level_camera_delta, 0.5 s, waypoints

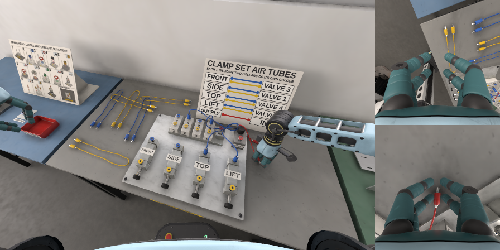R 322 584 264, 10 99 -14, -81 0 -59, 10, tips 19 -13 131, 19 12 131, -19 16 131, -19 -15 131. L -552 376 304, 12 99 -8, 55 0 83, 25, tips 19 20 131, 19 -20 131, -19 -20 131, -19 20 131. Base. Head -1 52. Camera 610, 0 79 62, 100 0 0

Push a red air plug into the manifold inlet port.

R500499500500500500515t500493500i500508500m500506500r500493500 L500500500t500500500i500500501m500500501r500500501 B500500500
